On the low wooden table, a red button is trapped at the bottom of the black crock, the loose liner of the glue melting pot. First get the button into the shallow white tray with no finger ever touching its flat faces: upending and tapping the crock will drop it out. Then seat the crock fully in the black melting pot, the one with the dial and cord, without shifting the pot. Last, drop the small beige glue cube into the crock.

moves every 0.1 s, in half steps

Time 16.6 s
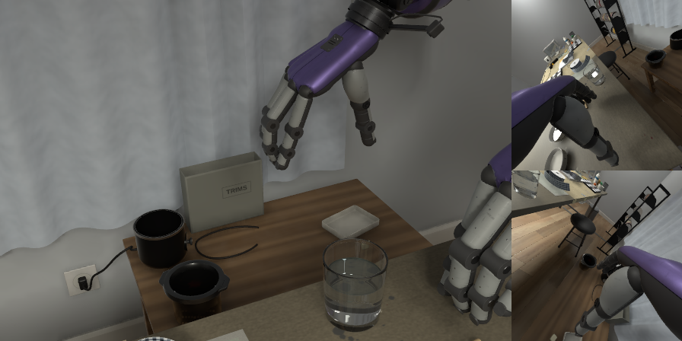C530 R533630509500600501407500463168t526481716i537682718m507683719r478684713l451681680e642569618 L583618399500600500593500538168t526519716i537318718m507317719r478316713l451319680e688631370

R503498503 L502498500
hold
Ri502500500m501500500r500482502l500496502
Ri503500500m502500500r501428488l503461511 L502498501
Ri504500500m503500500r503397448l510407492
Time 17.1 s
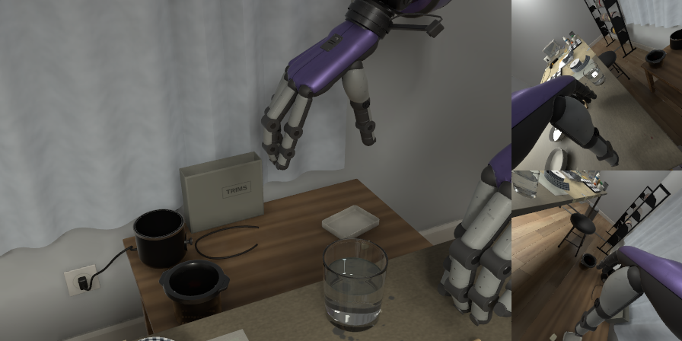C530 R533630509500600501407500463168t526482716i539682718m508683719r478633709l453656689e642569618 L583618399500600500593500538168t526519716i537318718m507317719r478316713l451319680e688631370

Rm503500500r504413407l513394444
Rr504460420l509432421
R502498500r502493457l502481437
Rl500501476
Rt500501500i500498501m500499500r500500496l501502491
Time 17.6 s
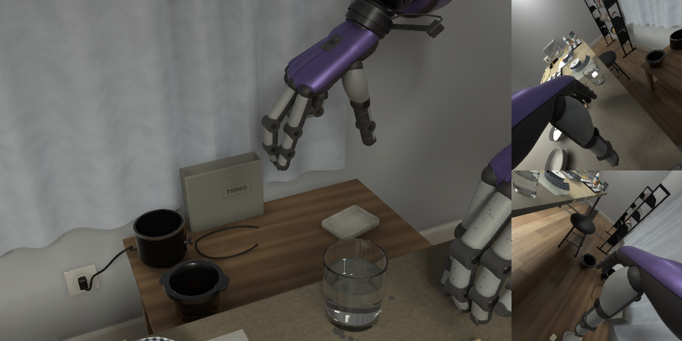C530 R533630509500600501407500463168t526481716i541682718m511683719r483570618l462567609e642569618 L583618399500600500593500538168t526519716i537318718m507317719r478316713l451319680e688631370

R493504496t500509502i500492501m500491500l501502495
R476510487502498501500m500488500
R462516480505496503500m500495500
R458518477505496505500t500502500i501497500m500496500e405484490
R457518475504496507500e405476490
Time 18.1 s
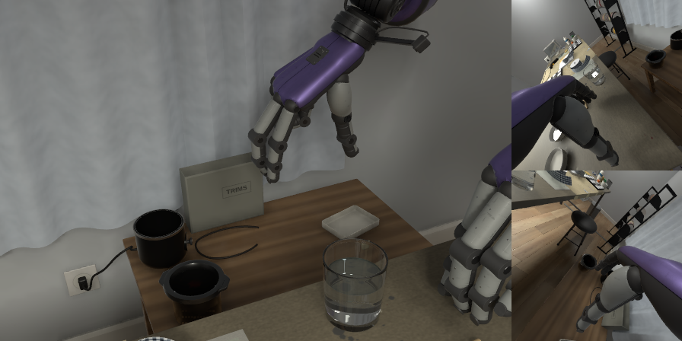C530 R524635504499600506408502461157t526490718i541672720m511673719r483570615l463569605e628567617 L583618398500600500593500538168t526519716i537318718m507317719r478316713l451319680e688631370

R455518476504494507500
R456520478504494507500i500499500e441530467
R455518476502494508500t500499500e468574450
R459518473500494508500t500502501i499498500m500496500r500501499l501500498e485598438
R452524470502494510500t500500499i500500499m501500500r500501500l501500500e476594434
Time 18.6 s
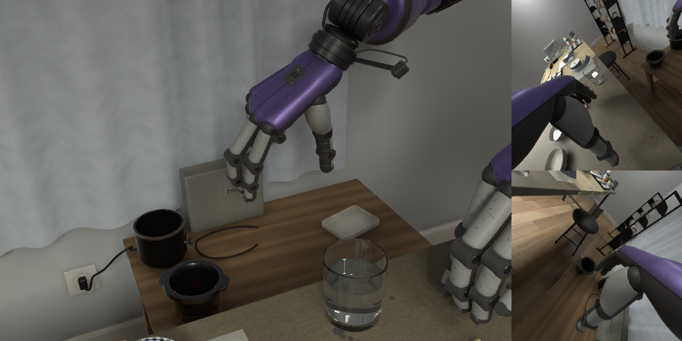C530 R513640499496599512410502457155t526490718i542670720m511671719r483570615l463569604e614575609 L583618399500600500593500538168t526519716i537318718m507317719r478316713l451319680e688631370

R442530464507492511500t500505501i500499500m500498500l500500499e459578432
R433534458509490512500t500497499i500501500m500502500r500500501l500500501
R425536454510490514500t500499500i500500501m499500500
R421542453510488514500t500506501i500496501m500497500r500500497l501500497
R419546451510488516500t500515502i500493501m500493500r500500495l501501495
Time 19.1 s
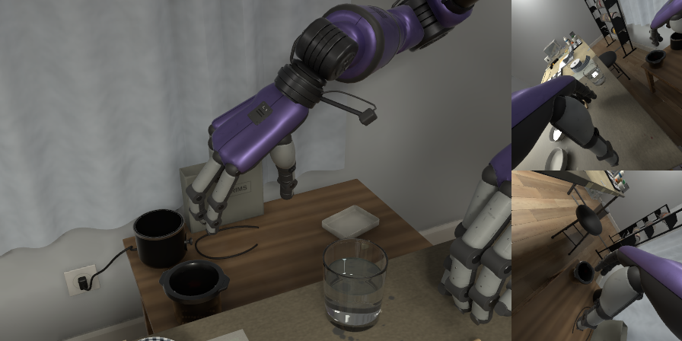C530 R491652488488596525414503448148t526494719i541668720m511668719r483571614l463569603e601590590 L583618399500600500593500538168t526519716i537318718m507317719r478316713l451319680e688631370

R419546451510488516500t500514502i500493501m500493500r500500495
R423546450510488516500t500495498i500504499m500504500r500500503l500499503
R423546452508488515500i500507499r500500504l500500503
R430548457505490513500l500500503
R442544464503492514500r500500501l500500501
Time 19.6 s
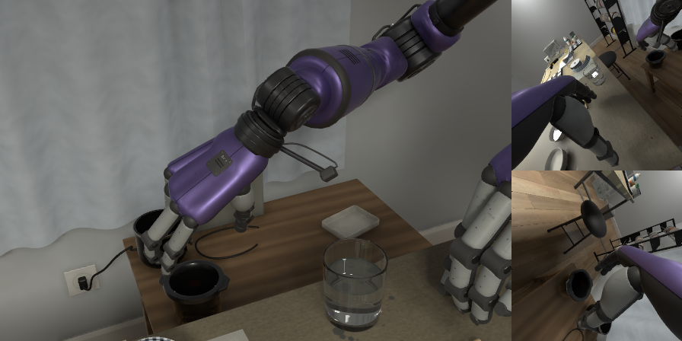C530 R469665477479591536419504442151t526493718i541671720m511671719r483570615l463569603e588600570 L583618398500600500593500538168t526519716i537318718m507317719r478316713l451319680e688631370

R463536476501494512500
R480526486
R492512494496496509500
Rl501500500
hold
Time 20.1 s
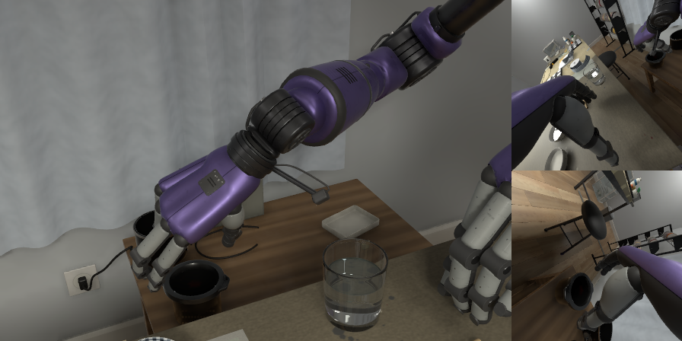C530 R465670474474590536420501440152t526493718i541671720m511671719r483570615l463569604e587603565 L583618399500600500593500538168t526519716i537318718m507317719r478316713l451319680e688631370

hold
hold
hold
R502496501
R504496501
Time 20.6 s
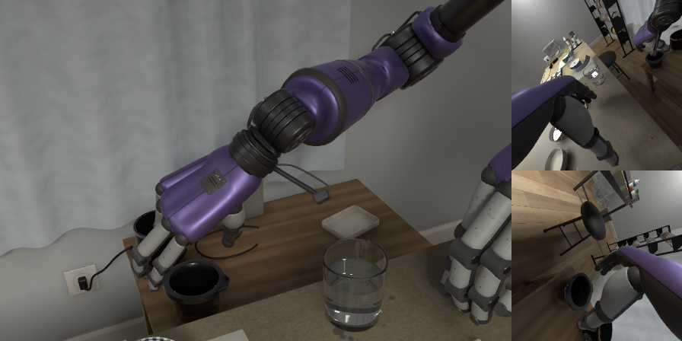C530 R465670474473590535420500440152t526493718i541671720m511671719r483570615l463569604e588603565 L583618399500600500593500538168t526519716i537318718m507317719r478316713l451319680e688631370

hold
hold
hold
R500516498t500506500i500496500m500495500
R500536498500500498500
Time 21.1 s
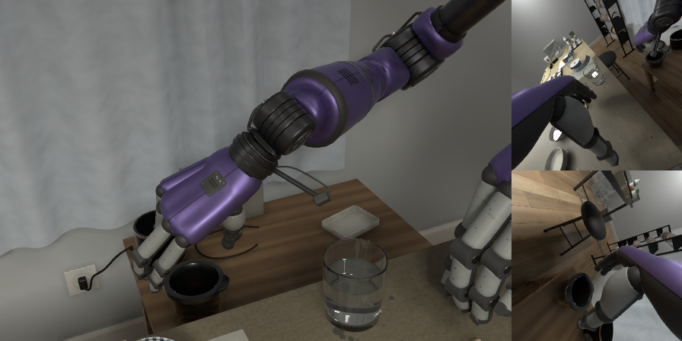C530 R465672474474590535420500440146t527496718i541669720m511668719r483570615l463569604e588604565 L583618399500600500593500538168t526519716i537318718m507317719r478316713l451319680e688631370

R501552498m500495500
R502552501i500501500m500499500
R504544501t500505501i500499500m500498500r500500498l500500499
R504532499t499500500i500498500m500499500r499500500l500499500
R502518500t500499500
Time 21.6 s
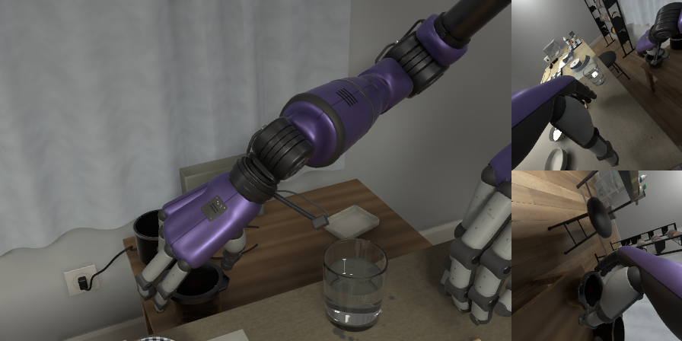C530 R465684474474590535420501440138t526501718i541666720m511665719r483570615l463568604e591607562 L583618398500600500593500538168t526519716i537318718m507317719r478316713l451319680e688631370

Rr500500501
Rl501500500
Rt500504500i500497500m500496500
Rm500495500
Rt500504500i500497500m500495500
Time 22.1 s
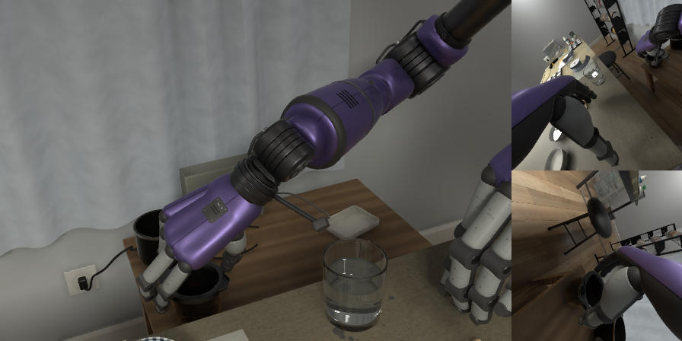C530 R465684474474590535420500440133t526503718i541663720m511661719r483570615l463568604e591607562 L583618399500600500593500538168t526519716i537318718m507317719r478316713l451319680e688631370

Rt500504500i500496500m500495500
Rt500504500m500495500
Rt500504500i500496500m500495500
Rt500504500i500496500m500495500
Rt500499500m500495500
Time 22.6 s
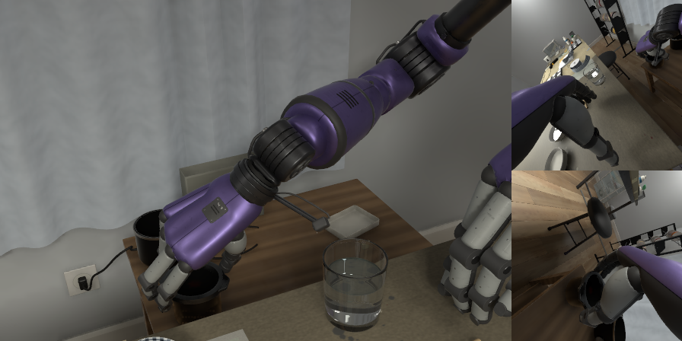C530 R465684474474590535420500440122t527507718i541657720m511654719r483570615l463568604e591607562 L583618399500600500593500538168t526519716i537318718m507317719r478316713l451319680e688631370

Ri500496500m500495500
Ri500496500m501500500
hold
Ri500496500
Ri500496500
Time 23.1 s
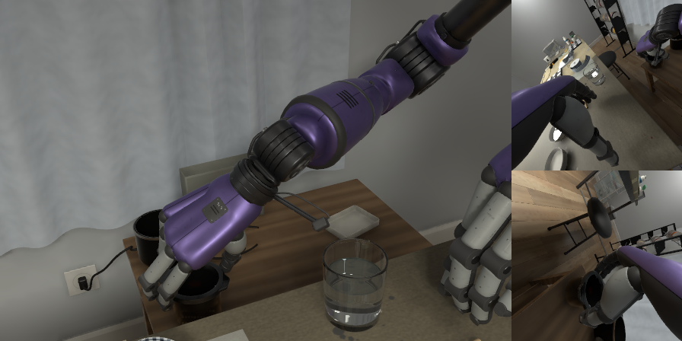C530 R465684474474590535420500440122t527505718i541653720m511653719r483570615l463568604e591607562 L583618399500600500593500538168t526519716i537318718m507317719r478316713l451319680e688631370

Rt500501500i500501500
Rt500512500i500496500m499494499r500501498l500501498
Rt501525500i499490500m499488499r500500495l501500495
Rt501533499i499484500m499484498r500500495l501501495
Rr500500495l501501496
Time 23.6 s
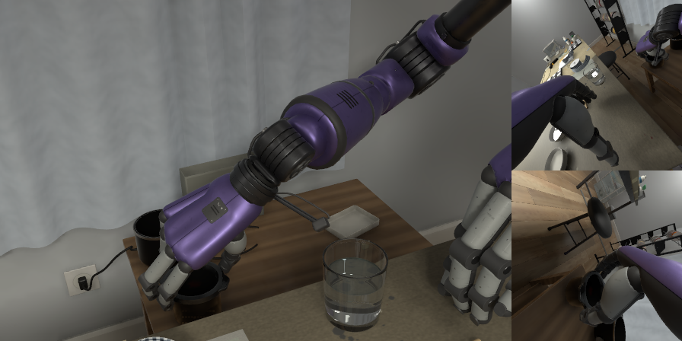C530 R465684474474590535420500439117t527509718i541651720m511652719r483570610l463569599e591607562 L583618399500600500593500538168t526519716i537318718m507317719r478316713l451319680e688631370

Rt501533499i499482500m500482498r500501495l501501496
Rr499501495l501501496
Ri499483499r499501495l501501496
Rr499501495l500501496
hold
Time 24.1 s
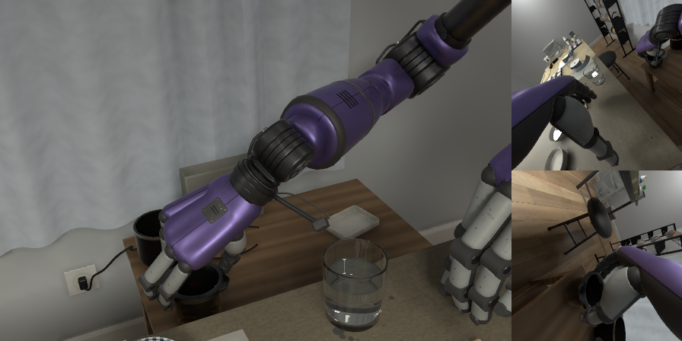C530 R465684474474590535420500440116t526508718i542650719m511651719r483571603l463571593e591607562 L583618398500600500593500538168t526519716i537318718m507317719r478316713l451319680e688631370

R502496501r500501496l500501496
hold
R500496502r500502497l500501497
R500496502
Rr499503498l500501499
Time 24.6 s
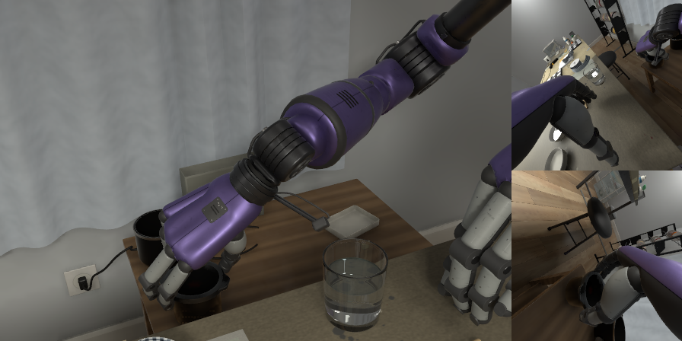C530 R465684474474590535420500440116t527508718i542650719m511651719r483573599l462572589e591607562 L583618399500600500593500538168t526519716i537318718m507317719r478316713l451319680e688631370

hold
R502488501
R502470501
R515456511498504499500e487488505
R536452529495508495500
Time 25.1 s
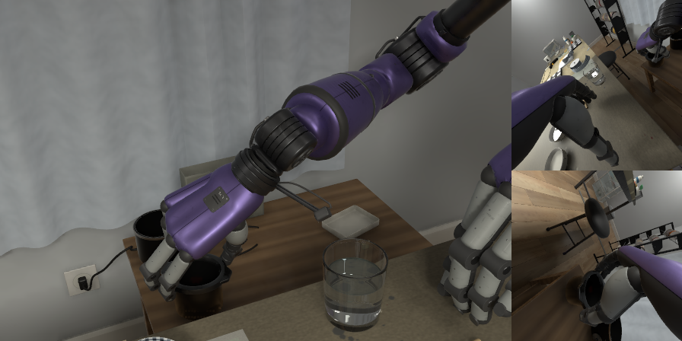C530 R467678475475591534419500441115t527509718i542649719m511651719r482574598l461573589e591606564 L583618398500600500593500538168t526519716i537318718m507317719r478316713l451319680e688631370

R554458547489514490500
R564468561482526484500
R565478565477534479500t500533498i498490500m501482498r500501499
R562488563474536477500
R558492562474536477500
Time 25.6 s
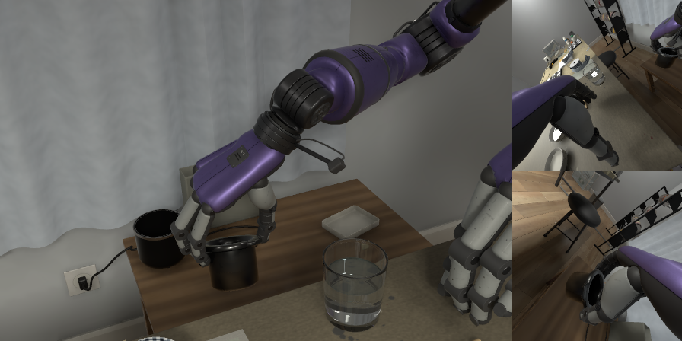C530 R485673490494599516407501463111t527511718i542644719m510652720r483575598l461573589e603602580 L583618399501600500593499537168t526519716i537318718m507317719r478316713l451319680e688631370

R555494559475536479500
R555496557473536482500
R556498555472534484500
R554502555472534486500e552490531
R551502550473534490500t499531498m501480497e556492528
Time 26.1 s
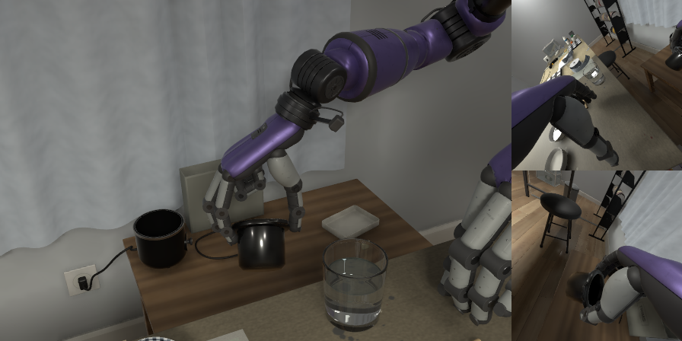C530 R499672501507599489401505489111t527511718i542644719m510652720r483575598l461573589e624599593 L583618399501600500593499537168t526519716i537318718m507317719r478316713l451319680e688631370

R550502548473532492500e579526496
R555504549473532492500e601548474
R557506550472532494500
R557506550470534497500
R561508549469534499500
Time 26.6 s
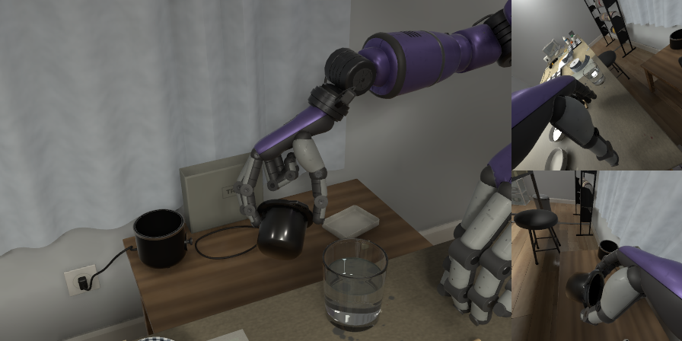C530 R514673513500590456403510520111t526511718i542644719m510652720r483575598l461573589e656604593 L583618399501600500593499537168t526519716i537318718m507317719r478316713l451319680e687631370

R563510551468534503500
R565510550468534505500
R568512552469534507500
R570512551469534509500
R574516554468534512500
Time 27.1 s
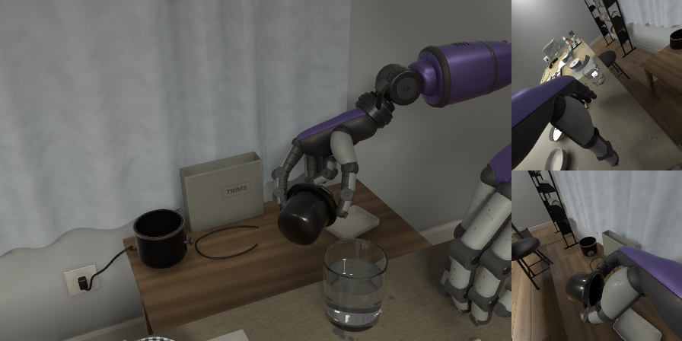C530 R529674526476572435412512546111t525511718i542644719m510653720r483575598l461573589e695604581 L583618399501600500593499538168t526519716i537318718m507317719r478316713l451319680e687631370

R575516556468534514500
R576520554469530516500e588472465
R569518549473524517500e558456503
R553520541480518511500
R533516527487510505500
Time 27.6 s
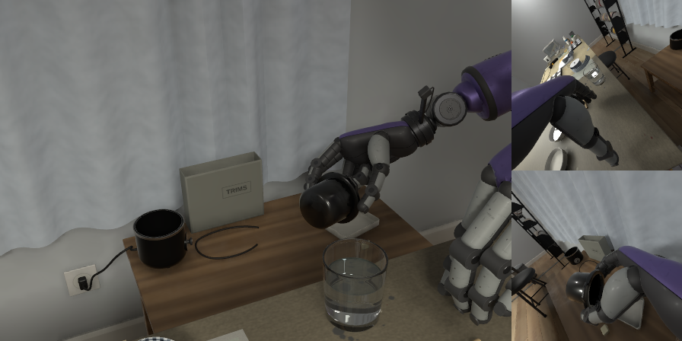C530 R545679538451551429423513562111t525511718i542644719m510653720r483575598l461573589e718590580 L583618399500600500593500538168t526519716i537318718m507317719r478316713l451319680e687631370

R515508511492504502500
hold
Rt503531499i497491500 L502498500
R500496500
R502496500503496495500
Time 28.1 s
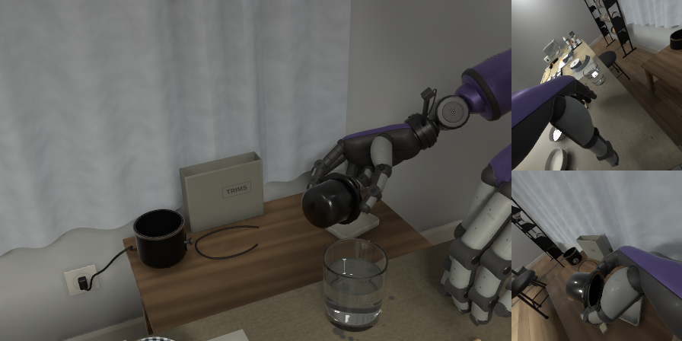C530 R546680538451550429423514563111t525511718i541644720m510653720r483575598l461573589e716586585 L583618398500600500593500538168t526519716i537318718m507317719r478316713l451319680e688631370

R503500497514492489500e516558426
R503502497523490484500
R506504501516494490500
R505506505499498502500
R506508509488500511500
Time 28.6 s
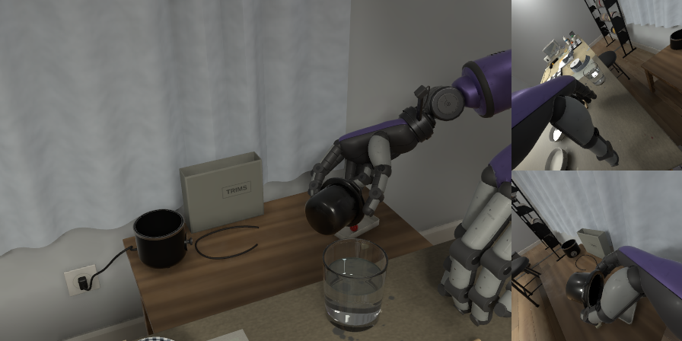C530 R547682538459560431421515559111t526511718i541644720m510652720r483575598l461573589e719593575 L583618398500600500593500538168t526519716i537318718m507317719r478316713l451319680e688631370

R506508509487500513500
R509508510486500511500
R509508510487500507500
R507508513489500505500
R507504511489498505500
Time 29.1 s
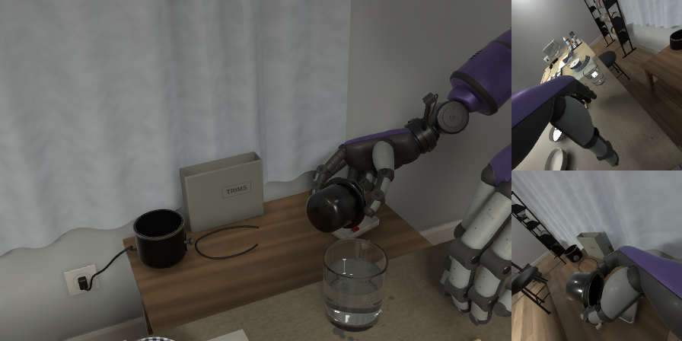C530 R548683540453547426420513559111t526511718i541644720m510652720r483575598l461573589e702574603 L583618398500600500593500538168t526519716i537318718m507317719r478316713l451319680e688631370

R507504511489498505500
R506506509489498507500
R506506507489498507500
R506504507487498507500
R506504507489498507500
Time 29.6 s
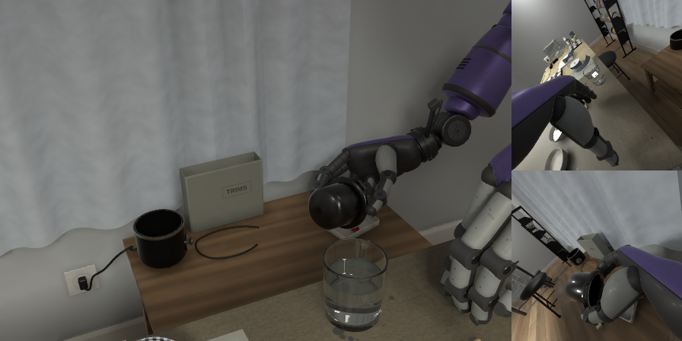C530 R549684541450537421419513557111t526511718i541644720m510652720r483575598l461573589e686568613 L583618398500600500593500538168t526519716i537318718m507317719r478316713l451319680e688631370

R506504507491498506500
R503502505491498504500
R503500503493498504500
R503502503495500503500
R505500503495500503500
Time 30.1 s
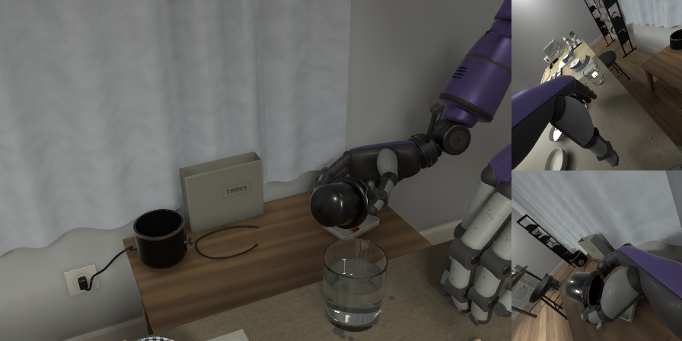C530 R550685542449528419418513556111t526511718i541644720m510652720r483575598l461573589e680570614 L583618398500600500593500538168t526519716i537318718m507317719r478316713l451319680e688631370

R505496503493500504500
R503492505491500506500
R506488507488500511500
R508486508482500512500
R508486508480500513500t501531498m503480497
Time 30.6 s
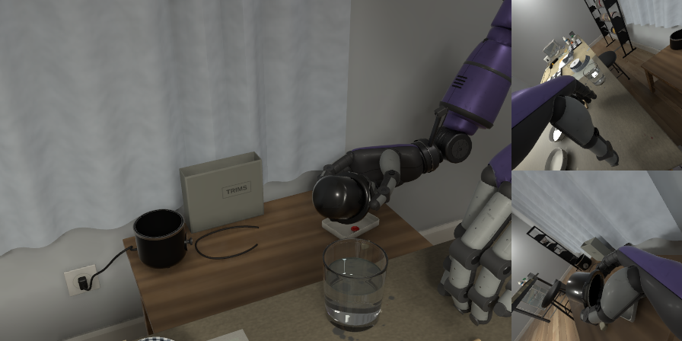C530 R551682544447514416417512554111t526511718i541644720m510652720r483575598l461573589e677573613 L583618398500600500593500538168t526519716i537318718m507317719r478316713l451319680e688631370

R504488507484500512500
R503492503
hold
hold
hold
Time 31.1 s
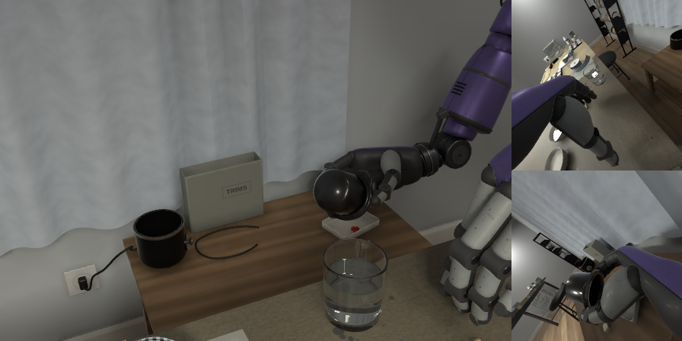C530 R551681544447508416417512554111t525511718i541644720m511653720r483575598l461573589e675576612 L583618398500600500593500538168t526519716i537318718m507317719r478316713l451319680e688631370

R501492485498494500500
R497486470498486500500
R473476457500476500500
R448466455505470497500
R423458461517468492500t504531498e397440541
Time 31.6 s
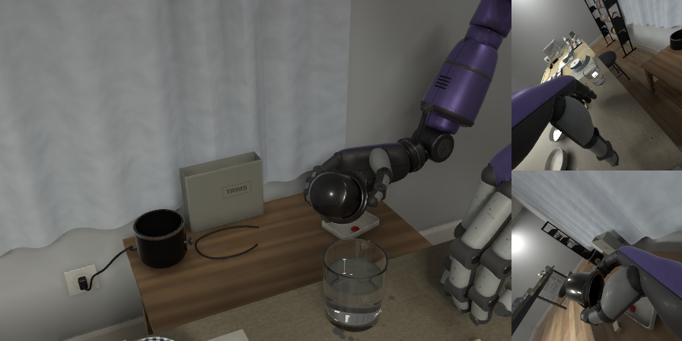C530 R545676534462510408409513539111t525511718i541644720m511653720r483575598l461573589e664572616 L583618398500600500593500538168t526519716i537318718m507317719r478316713l451319680e688631370

R419456470530470487500
R412452476542472486500
R406452477550474486500
R408454476549478489500e400408520
R424460481543486492500e434442507
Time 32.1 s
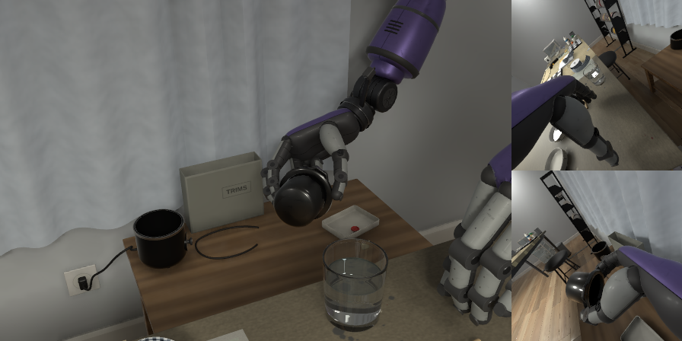C530 R522668528488549414404515522111t526511718i541644720m511652720r483575598l461573589e637544627 L583618398500600500593500538168t526519716i537318718m507317719r478316713l451319680e688631370

R437466486540490495500e479492499
R446468488536494498500e527548492
R447470494533498500500e551594482 L502498501
R455470490529498499500e541610472
R453472493527500502500e513600468
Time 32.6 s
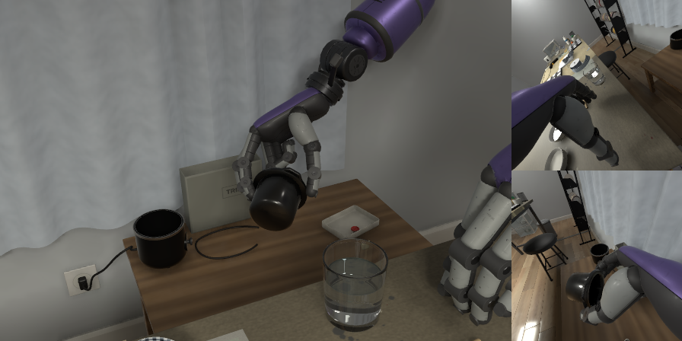C530 R510665526497574433404516521111t527511718i541645720m511652720r483575598l461573589e640551625 L583618398500600500593500538168t526519716i537318718m507317719r478316713l451319680e687631370

R453474491525500502500e477572471
R457478492527500502500e451548475
R457478492525500500500e433530477
R457478492525500500500e421516478
R463480490523500501500e417506479
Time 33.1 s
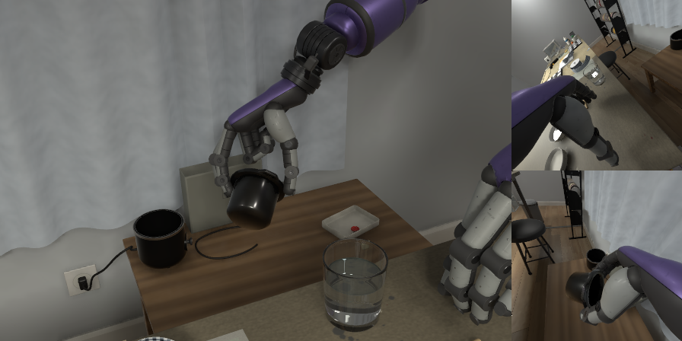C530 R496661524501590457404513525111t527511718i541645720m511652720r483575598l461573589e629560620 L583618399500600500593500538168t526519716i537318718m507317719r478316713l451319680e688631370

R468482493521500501500t500531498i497490499e423506479
R472486496518500500500
R470486497518498500500e439528469
R470484495516498500500e449550459
R470484493516498500500e452562452
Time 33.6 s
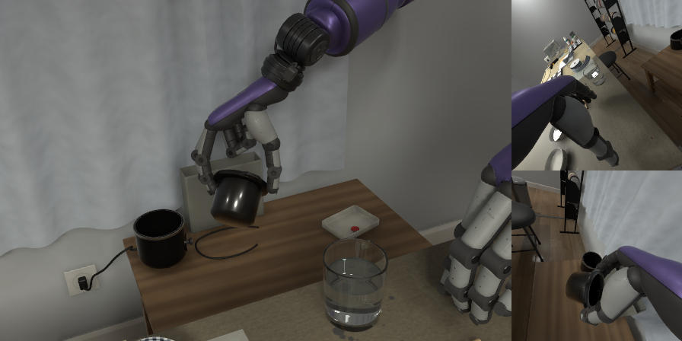C530 R488658524503597475404510527111t527511718i541644719m511652720r483575598l461573589e614563615 L583618399500600500593500538168t526519716i537318718m507317719r478316713l451319680e688631370

R468486493518498500500e452572444
R465486492520498499500e448576434
R463484492520498499500e446576428
R463484490520498499500e447574424
R461486491522498499500e443570417
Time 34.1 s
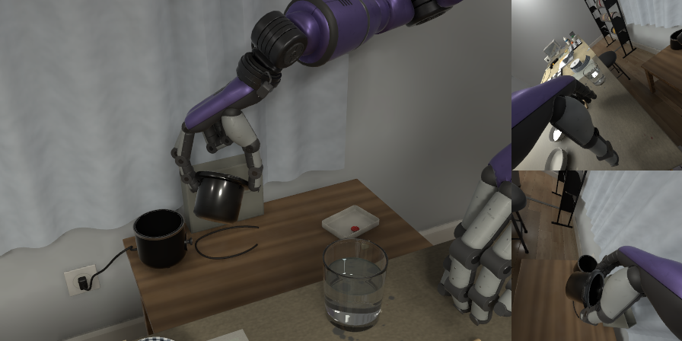C530 R477656523507600496404508528111t527511718i541644719m511652720r483575598l461573589e602579601 L583618399500600500593500538168t526519716i537318718m507317719r478316713l451319680e688631370

R453488491525498500500e438572404
R444486489529496499500e431570391
R441488487531494499500e427562384
R431486485535494500500e424558370
R416488485539492501500e422554352
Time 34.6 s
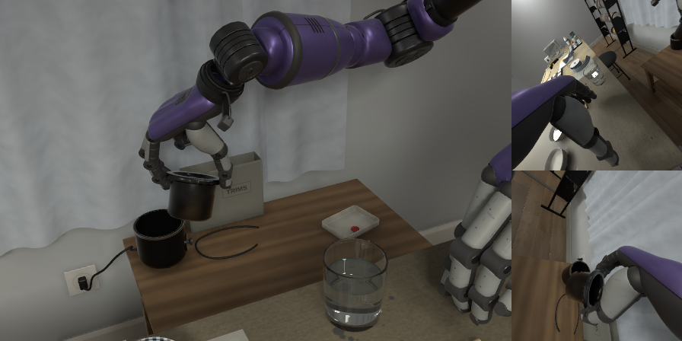C530 R461653523512596526404505526111t527511718i541644719m511652720r483575598l461573589e585594575 L583618399500600500593500538168t526519716i537318718m507317719r478316713l451319680e688631370

R408490485537490501500e425536357
R411496490525492502500
R425502497514494507500
R451510501504496509500
R476516502
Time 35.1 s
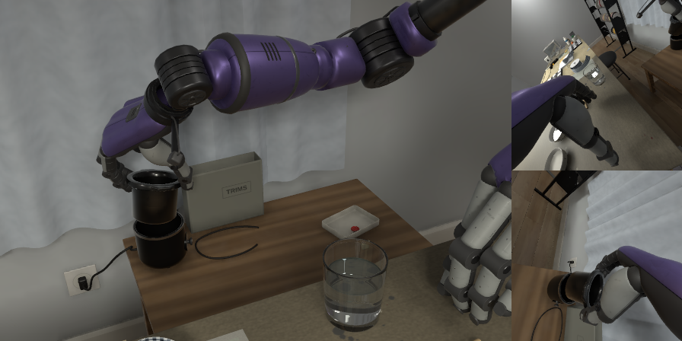C530 R441654522514589543403504524111t527511718i541644719m511652720r483575598l461573589e568596550 L583618399500600500593500538168t526519716i537318718m507317719r478316713l451319680e688631370

hold
hold
R505500503
hold
Rt499531498i497491500
